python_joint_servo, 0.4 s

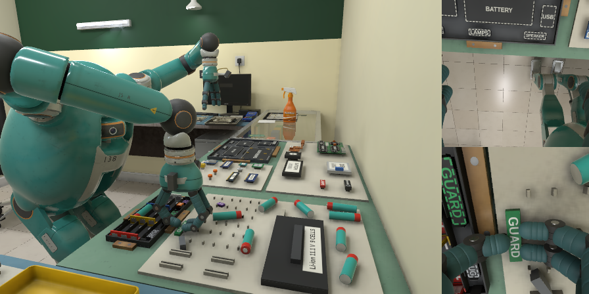R joints 120 83 -104 102 100 -69 42, 515 -319 9, 0 -1 -100, 100 -1 0, 7, tips 0 -13 129, 12 11 130, -12 11 130. L joints 105 104 -49 126 -62 102 -35, 367 313 203, 0 0 -100, 0 -100 0, 126, tips 0 75 145, 12 -74 147, -12 -74 147. Torso joints 373. Base. Camera 767 -859 327, -29 93 -24, 96 29 -2
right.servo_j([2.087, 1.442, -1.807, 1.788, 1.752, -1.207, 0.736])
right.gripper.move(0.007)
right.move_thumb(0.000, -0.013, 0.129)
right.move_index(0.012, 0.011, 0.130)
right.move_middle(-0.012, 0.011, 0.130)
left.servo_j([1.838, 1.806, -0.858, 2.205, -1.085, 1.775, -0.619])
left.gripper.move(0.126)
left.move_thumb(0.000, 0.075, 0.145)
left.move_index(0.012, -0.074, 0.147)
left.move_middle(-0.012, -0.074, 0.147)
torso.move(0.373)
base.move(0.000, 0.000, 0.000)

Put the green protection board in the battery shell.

right.servo_j([2.111, 1.457, -1.788, 1.792, 1.769, -1.246, 0.730])
right.gripper.move(0.000)
right.move_thumb(0.000, -0.009, 0.127)
right.move_index(0.012, 0.006, 0.129)
right.move_middle(-0.012, 0.008, 0.129)
